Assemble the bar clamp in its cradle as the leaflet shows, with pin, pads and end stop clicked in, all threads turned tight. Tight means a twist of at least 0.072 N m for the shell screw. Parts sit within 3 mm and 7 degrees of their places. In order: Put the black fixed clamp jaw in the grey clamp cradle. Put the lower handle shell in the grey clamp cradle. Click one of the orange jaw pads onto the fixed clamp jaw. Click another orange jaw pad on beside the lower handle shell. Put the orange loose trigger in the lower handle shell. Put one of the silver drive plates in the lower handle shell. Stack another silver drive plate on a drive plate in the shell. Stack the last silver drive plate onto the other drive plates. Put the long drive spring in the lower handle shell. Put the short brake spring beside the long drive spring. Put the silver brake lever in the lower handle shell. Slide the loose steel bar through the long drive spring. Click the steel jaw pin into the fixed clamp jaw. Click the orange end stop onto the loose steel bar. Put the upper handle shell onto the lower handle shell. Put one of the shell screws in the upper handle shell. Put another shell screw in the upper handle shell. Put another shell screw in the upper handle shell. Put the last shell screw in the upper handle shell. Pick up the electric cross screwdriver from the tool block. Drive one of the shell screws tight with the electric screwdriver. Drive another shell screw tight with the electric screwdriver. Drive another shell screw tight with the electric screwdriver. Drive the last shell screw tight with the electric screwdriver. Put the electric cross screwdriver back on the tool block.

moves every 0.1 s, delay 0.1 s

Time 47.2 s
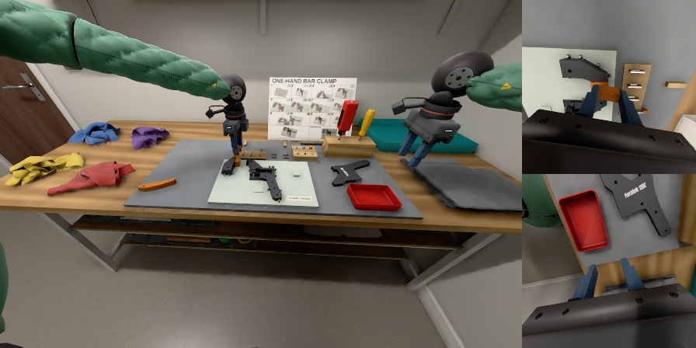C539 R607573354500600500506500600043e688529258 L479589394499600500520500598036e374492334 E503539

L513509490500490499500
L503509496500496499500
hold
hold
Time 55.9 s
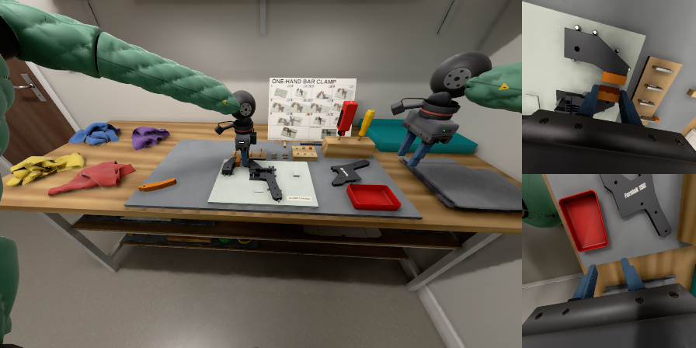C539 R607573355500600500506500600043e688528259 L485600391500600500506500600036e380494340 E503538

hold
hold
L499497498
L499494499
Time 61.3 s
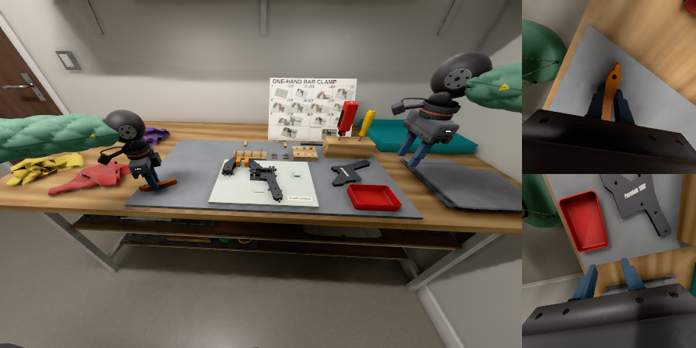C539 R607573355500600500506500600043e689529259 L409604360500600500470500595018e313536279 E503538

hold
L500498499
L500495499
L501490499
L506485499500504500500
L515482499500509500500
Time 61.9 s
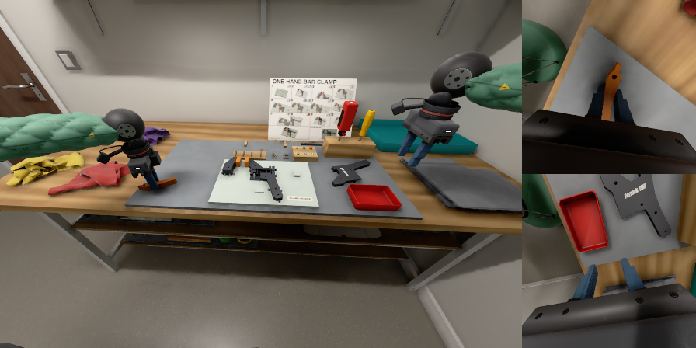C539 R607573355500600500506500600043e689529259 L409603360500600500470500595018e313535279 E503538

L531485500500517500500
L547489500500526500500
L556493500500531500500
L558493500500532499500e532474550
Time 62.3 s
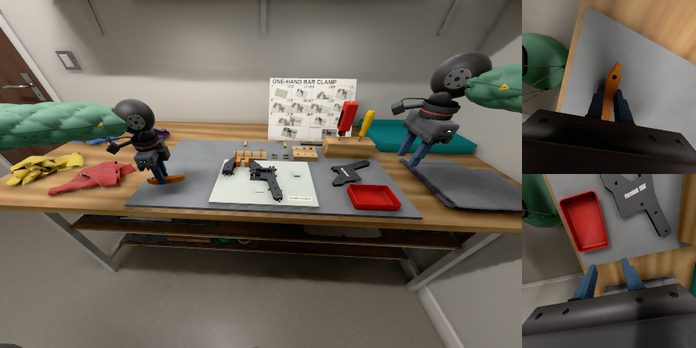C539 R607573355500600500506500600043e689529259 L421597361500600499493500600018e318529289 E503538

L560492500500534499500e537474552
L558492500501534499500e539476549
L559493499501534499500
L559493500500534499500
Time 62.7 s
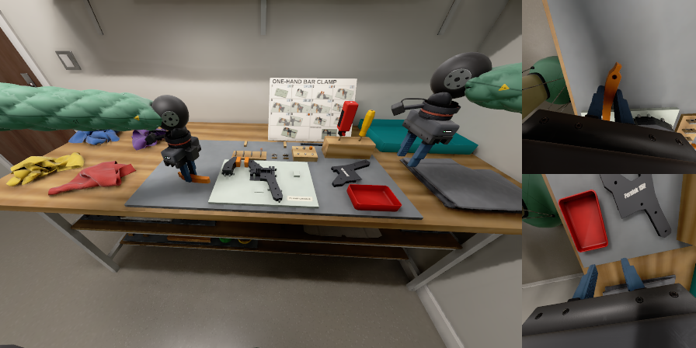C539 R607573354500600500506500600043e689529259 L444595361500600499539501592018e332519308 E503538

L559493500500534500500e547486548
L558493500500533500500e549487545
L558492500500533499500e551489542
L558493500500533499500
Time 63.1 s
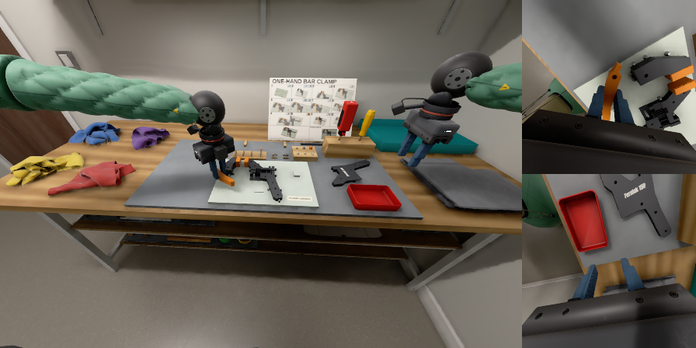C539 R607573354500600500506500600043e689529259 L469592361499600500577501564018e350512326 E503538

L552494500500530499500
L545497499500526499500
L529503500501518499500
L515510499501510499500
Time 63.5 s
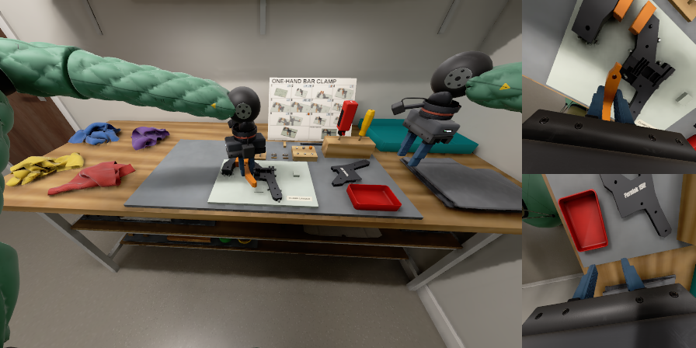C539 R607573354500600500506500600043e688528259 L491590361499600499597501525018e369509340 E503538

L504508499
L500503499
Le504499502
hold
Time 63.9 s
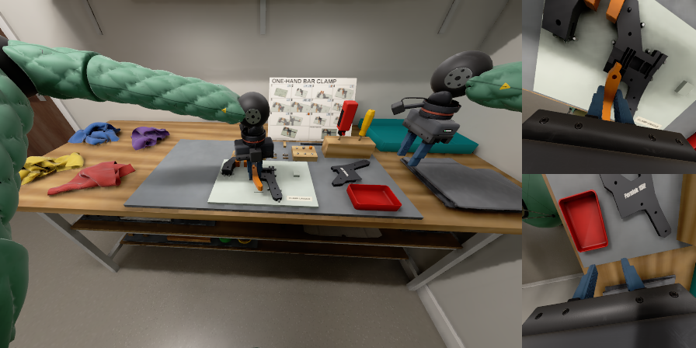C539 R607573354500600500506500600043e688528259 L495594361500600500599500516018e373511343 E503538

hold
hold
hold
hold
L498498499
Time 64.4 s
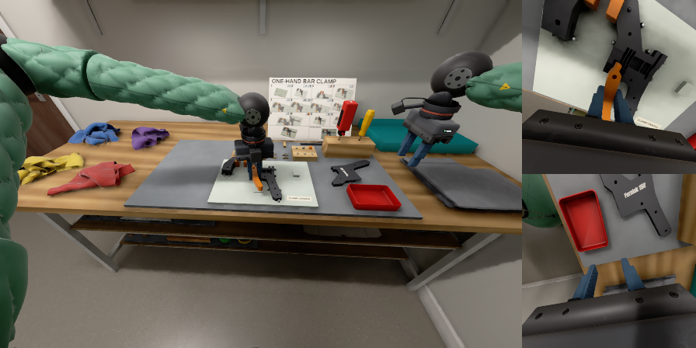C539 R607573354500600500506500600043e688528259 L495594361500600500599500517018e373510343 E503538

L498498499
hold
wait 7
L499500499
L499501499
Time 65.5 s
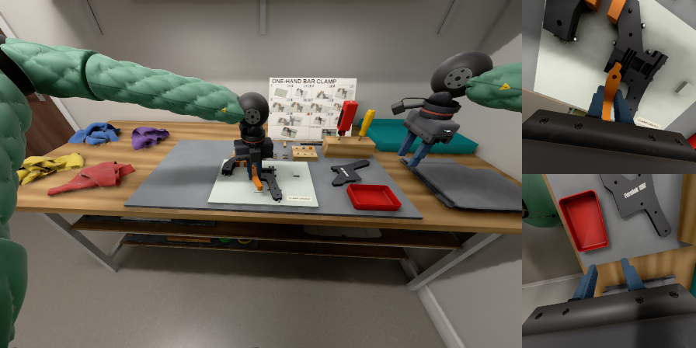C539 R607573354500600500506500600043e688529259 L495594361500600500599500517018e373510343 E503538

L499502498
L499502498499499500500
hold
L499501499
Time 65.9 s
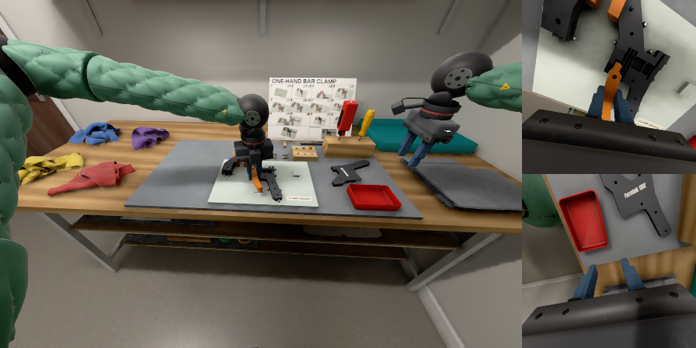C539 R607573354500600500506500600043e688529259 L494595361500600500599500517018e373511343 E503538

L499501499
L499502499
L499502499
L499504499
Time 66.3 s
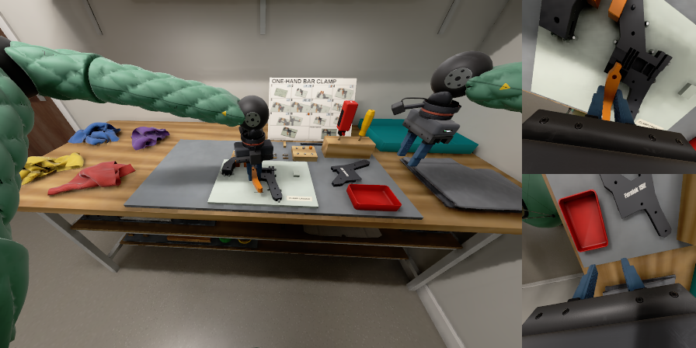C539 R607573354500600500506500600043e688528259 L494596361500600499598500517018e373511343 E503538

L499505499
L499504499
L499504499
L499504499
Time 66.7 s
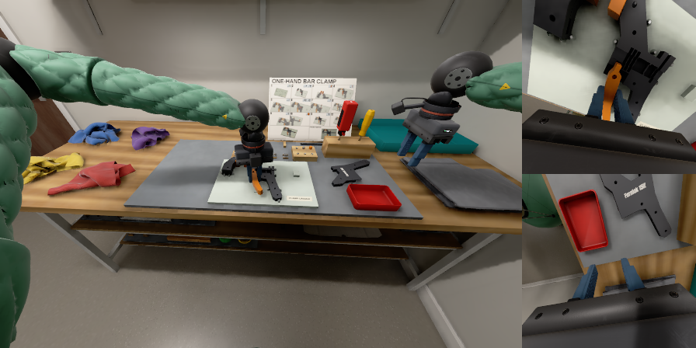C539 R607573354500600500506500600043e688528258 L495598361500600499598500517018e373513344 E503538

L499504499
L499503499
L499502499
hold
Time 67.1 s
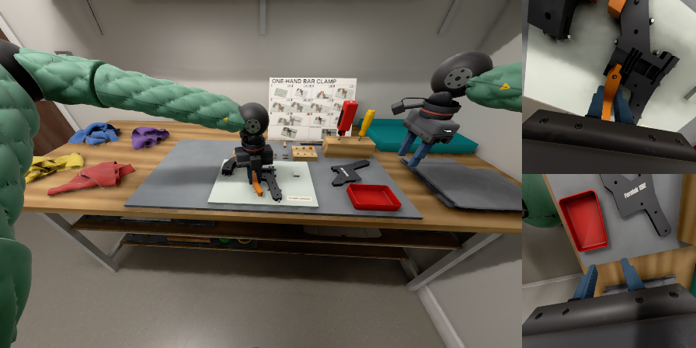C539 R607573354500600500506500600043e688528258 L495600361500600499598500517018e373514344 E503538

hold
L499500499500500500510
L499500499500500500508
hold
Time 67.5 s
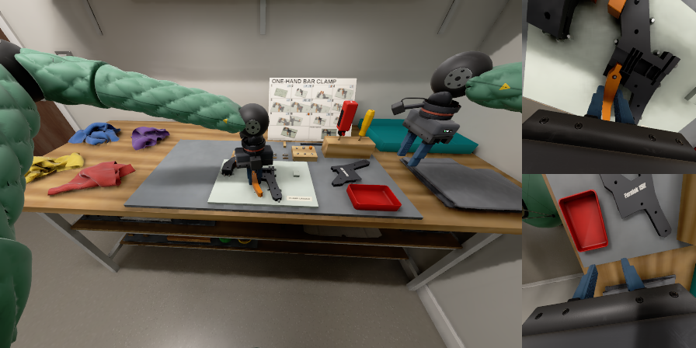C539 R607573354500600500506500600043e688528259 L495600361500600500598500517028e373514345 E503538

hold
L499497499
L499493499
L499489499
L499488499
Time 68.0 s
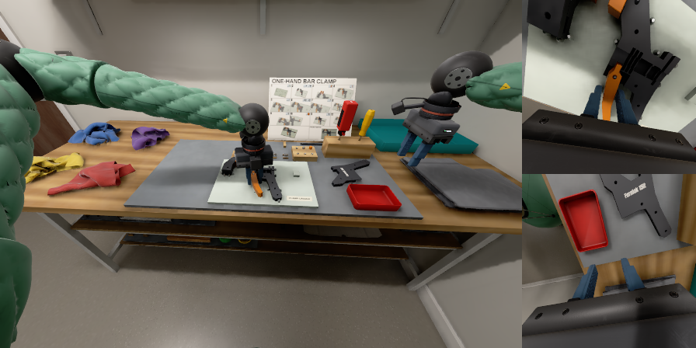C539 R607573354500600500506500600043e688528258 L494600361500600499598500517026e373514344 E503538

L498487503
L494485510500501500500
L489485523500503500496
L481490539500506500500e492505497
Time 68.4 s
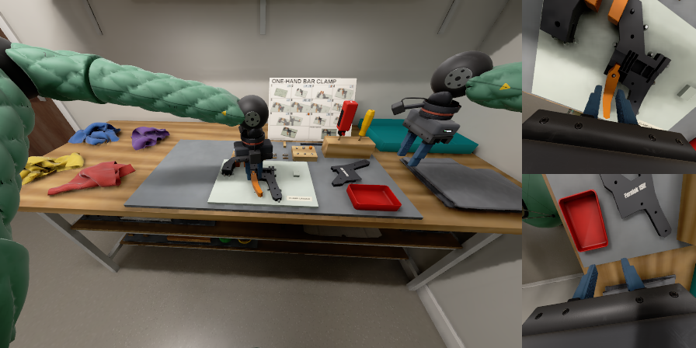C539 R607573354500600500506500600043e688529259 L494595362500600499599500517026e372512343 E503538

L476497550500507500500e492510499
L474499555500507500500e492512500
L474499556501507500500e495513502
L473498557501507500500e500512504
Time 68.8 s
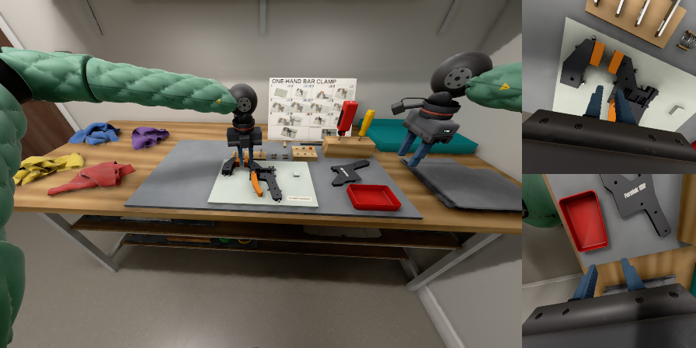C539 R607573354500600500506500600043e688528259 L485593381500600499600500508022e368515341 E503538

L474498555501507500500e501512505
L476499552501507500500e505511507
L479502543501506500500
L487508527501504500500
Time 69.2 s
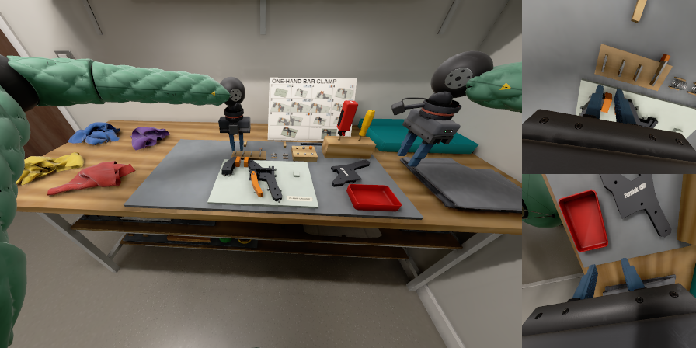C539 R607573354500600500506500600043e689529258 L475593404500600499600500498022e367518342 E503538

L493511512
hold
L499500500
hold
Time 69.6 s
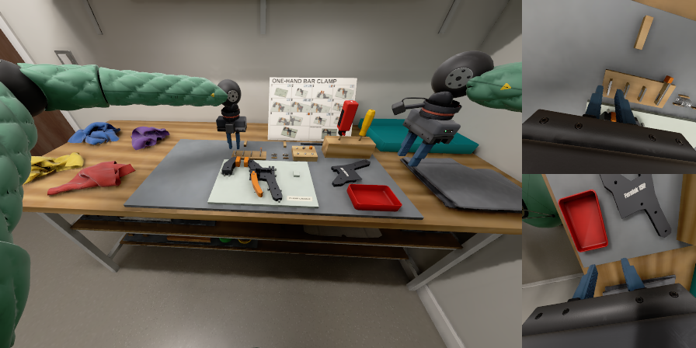C539 R607573354500600500506500600043e689529258 L472596412500600499600500494022e367521343 E503538

hold
hold
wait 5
L499505499
L499511499500501500500
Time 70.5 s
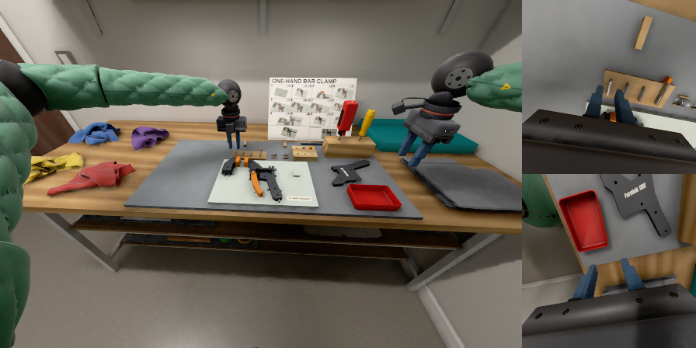C539 R607573354500600500506500600043e689529258 L472596412500600500600500494022e367521343 E503538

L499514499
L499513499
L499508499
hold
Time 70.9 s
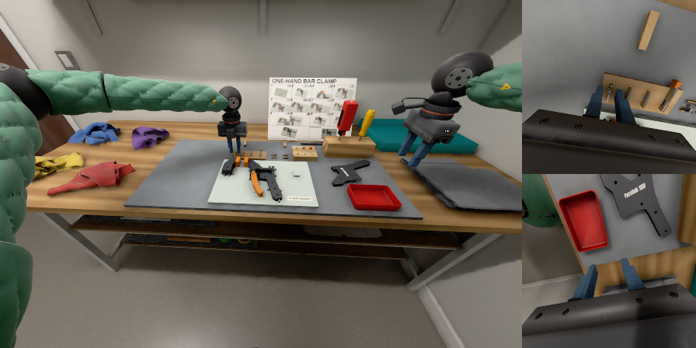C539 R607573354500600500506500600043e689529258 L472602412500600500600500493022e367524344 E503538

hold
L499498499500500500478
hold
hold
hold
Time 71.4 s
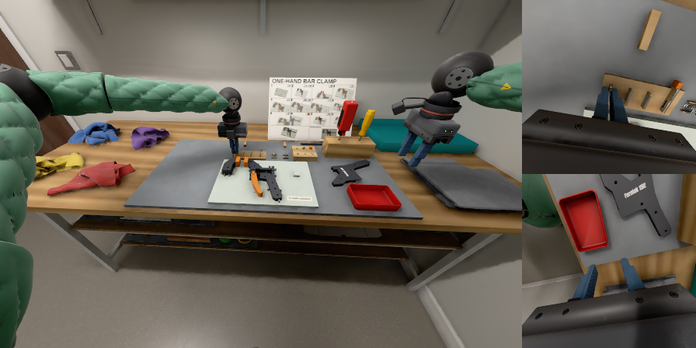C539 R607573354500600500506500600043e689529258 L472602412500600499600500493004e367524344 E503538

L499495499
L499489499
L500481498
L500475497
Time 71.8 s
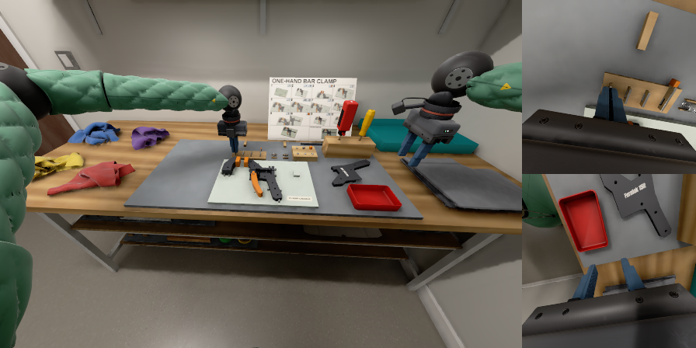C539 R607573354500600500506500600043e689529258 L472600412500600500600500493003e367524344 E503538

L506474489
L515479476e507488501
L523486464e509488502
L527493457500499500500e511492504
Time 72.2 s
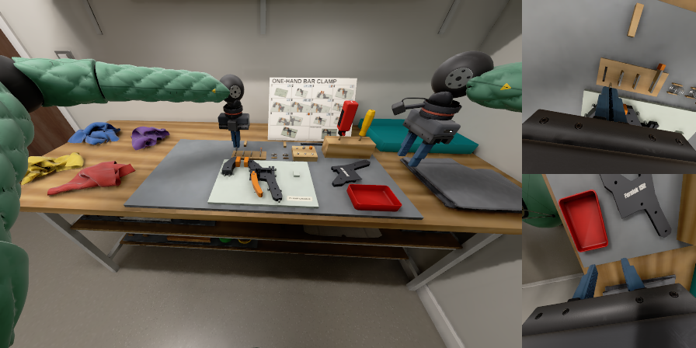C539 R607573354500600500506500600043e689529258 L476591406500600500600500493003e367519342 E503538

L529497454e512495506
L530499453e516495508
L528500456e516496508
L525503460e515497508
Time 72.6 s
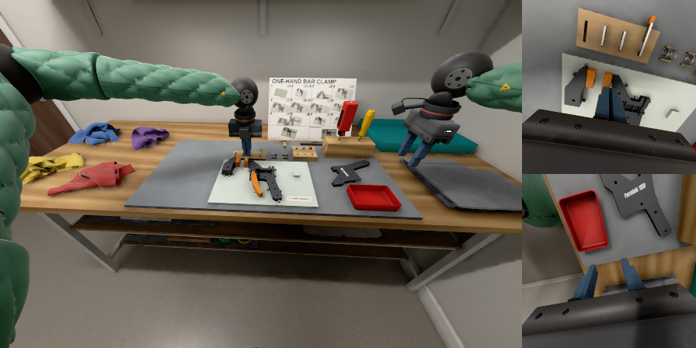C539 R607573354500600500506500600043e688529258 L488590387499600500600501494003e371514343 E503538

L519506469e514502509
L510511482e510506508
L503511493
L500506498
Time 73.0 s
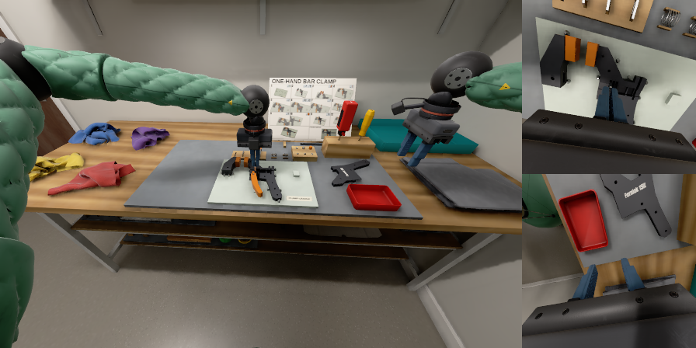C539 R607573354500600500506500600043e688528259 L495594377500600500600500494003e375513346 E503538

hold
hold
hold
hold
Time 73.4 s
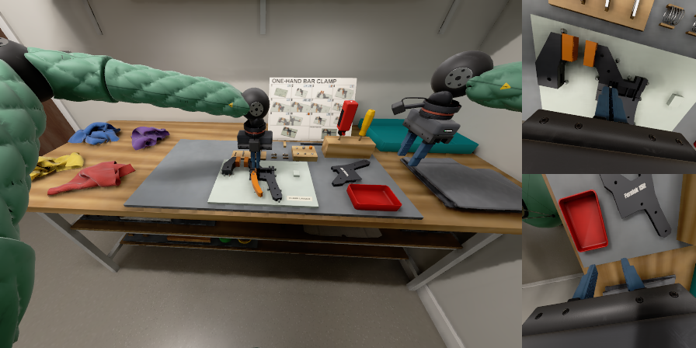C539 R607573354500600500506500600043e688528258 L495595377500600500600500494003e375514346 E503538

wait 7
L499500499
hold
L499501499500499500500
hold
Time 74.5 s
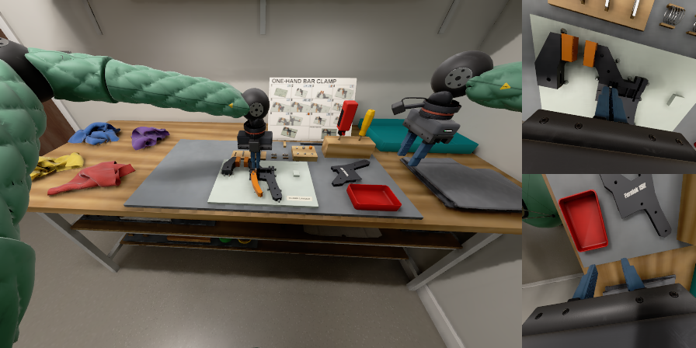C539 R607573354500600500506500600043e688528258 L495595377500600500600500494003e375514346 E503538

L499501499
L499501499
L499502499
L499502499
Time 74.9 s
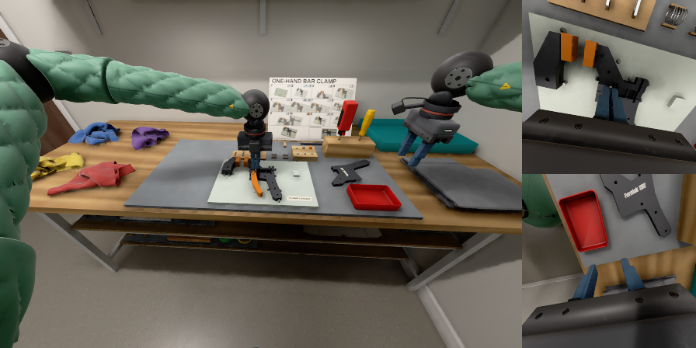C539 R607573354500600500506500600043e688528258 L495596377500600500600500495003e375515346 E503538

L499502499
L499503499
L499503499
L499503499
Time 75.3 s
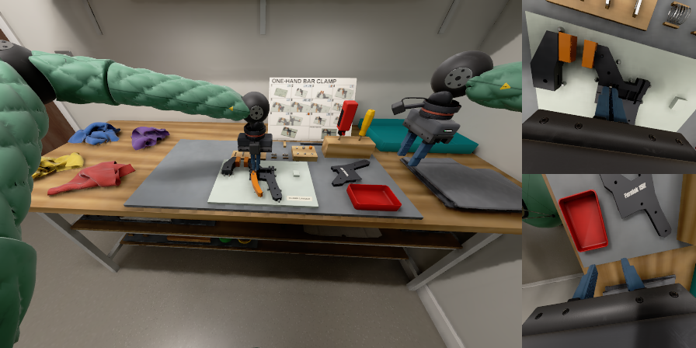C539 R607573354500600500506500600043e688528258 L495598377500600500600500495003e375516346 E503538

hold
hold
L499499499
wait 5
L499499499501500500510
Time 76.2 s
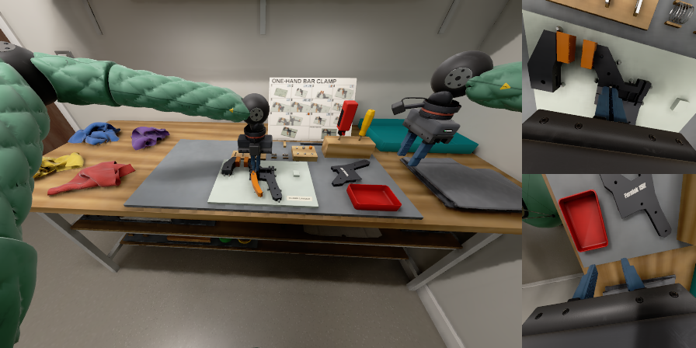C539 R607573354500600500506500600043e688528258 L495598377500600500600500495003e375516347 E503538

hold
hold
hold
L499496499
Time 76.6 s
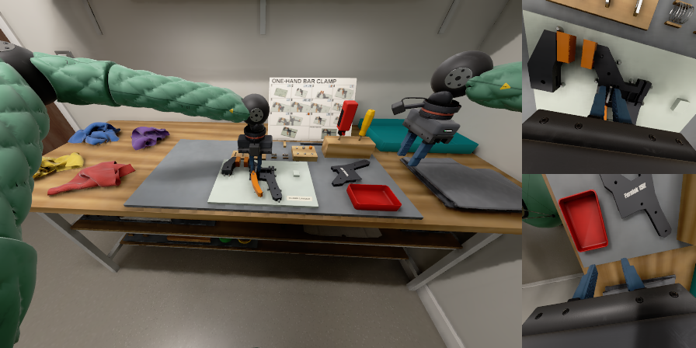C539 R607573354500600500506500600043e688528258 L495599377500600500600500495013e375516346 E503538

L499491499
L498486502500504500500
L496482507500511500500
L493485515500521500538
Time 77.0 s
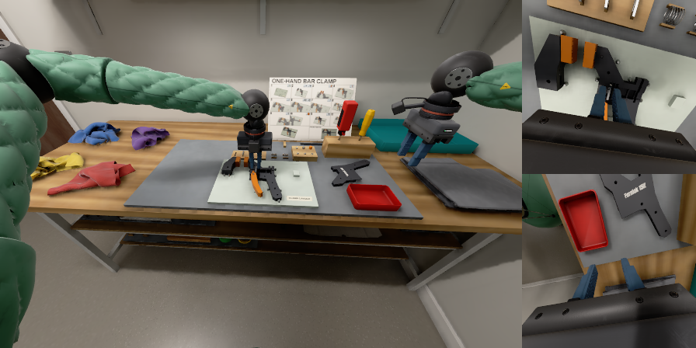C539 R607573354500600500506500600043e688528258 L495595377500600500600500491013e375515346 E503538

L491492522500531500500
L489498526500536500500e499514504
L488499528500537500500e501514505
L488499528500538500500e501514505
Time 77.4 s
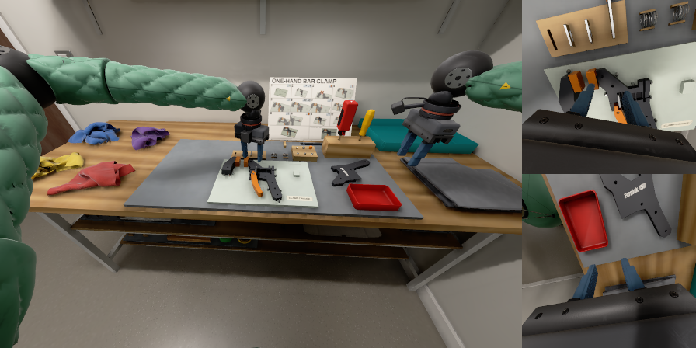C539 R607573354500600500506500600043e688528258 L491592387500600500586500449051e373517346 E503538

L489499528500538500500e502515506
L489499527500538500500e501514505
L488499527500539500500e504513506
L488499527500538500500e505512506
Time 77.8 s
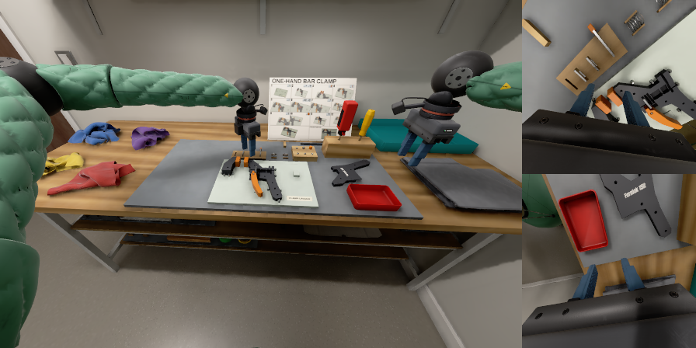C539 R607573354500600500506500600043e688529258 L487592399500600500547500412051e373522347 E503538

L489499528501538499500e505513506
L491503523501532499500
L493510515500521500500
L496510507500511500500
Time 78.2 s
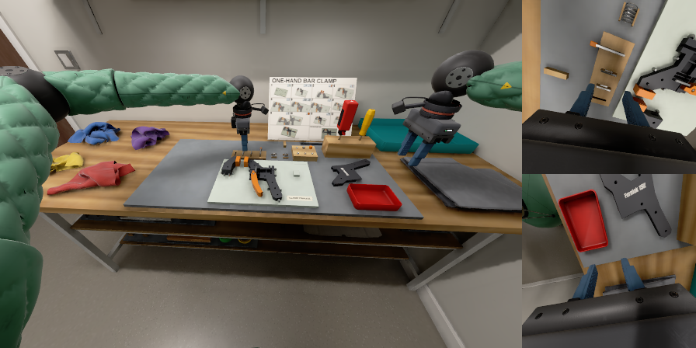C539 R607573354500600500506500600043e688528258 L483593409500600500501500400051e373526348 E503538

L498506502
hold
hold
hold
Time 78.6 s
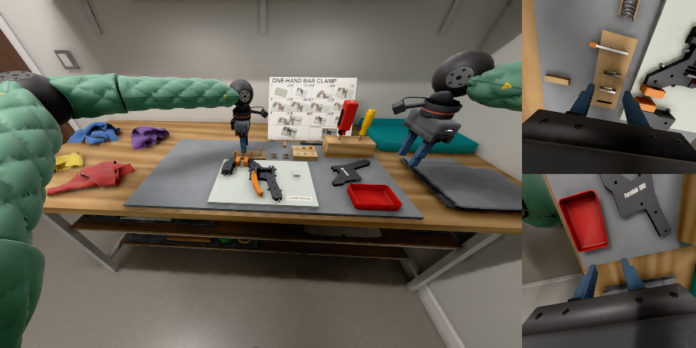C539 R607573354500600500506500600043e689528258 L483596411500600500494500400051e373528348 E503538

hold
hold
L500499499
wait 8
L499504499
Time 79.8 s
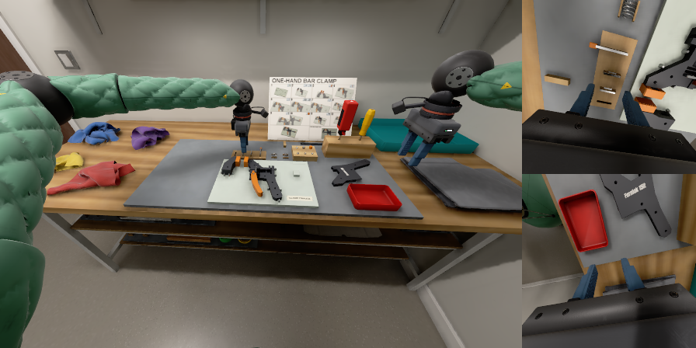C539 R607573354500600500506500600043e688528258 L483596411500600500495500400051e373528348 E503538

L499510499500501500500
L499514500
L499513500
L499507499
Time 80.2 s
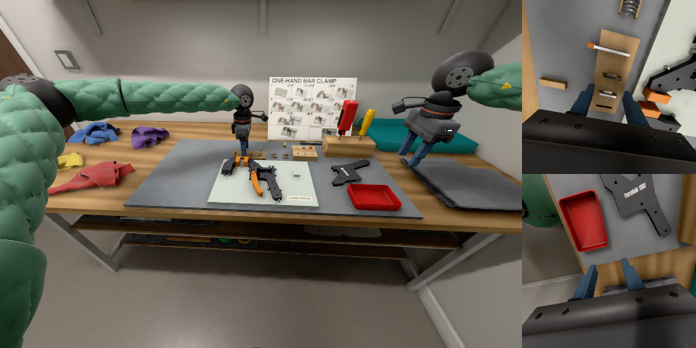C539 R607573354500600500506500600043e688528258 L483600411500600500494500400051e373530349 E503538

L499502498501500500470
hold
hold
hold
